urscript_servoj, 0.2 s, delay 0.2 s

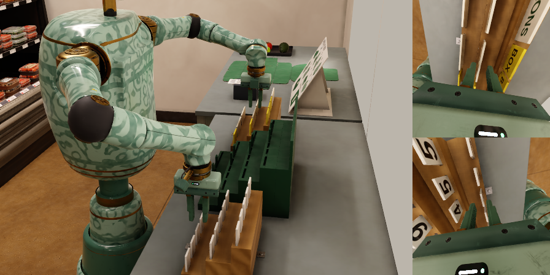R joints 93 65 -117 119 -127 78 -55, 362 -311 98, 0 0 -100, -100 0 0, 24. L joints 81 74 -92 98 -124 92 -94, 420 447 141, 0 1 -100, 100 -2 0, 24. Torso joints 416. Base. Camera 610 -1361 778, -19 90 -39, 98 20 -1
servoj([1.6188, 1.1419, -2.0409, 2.0820, -2.2159, 1.3633, -0.9634]) # right
rq_move(199) # right
servoj([1.4108, 1.2950, -1.6007, 1.7120, -2.1558, 1.6001, -1.6320]) # left
rq_move(198) # left
set_torso([0.416])
set_base([0.000, 0.000, 0.0000])

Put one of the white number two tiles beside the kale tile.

servoj([1.6195, 1.1423, -2.0409, 2.0824, -2.2157, 1.3633, -0.9649]) # right
servoj([1.3366, 1.2785, -1.6045, 1.6938, -2.1395, 1.4959, -1.5761]) # left
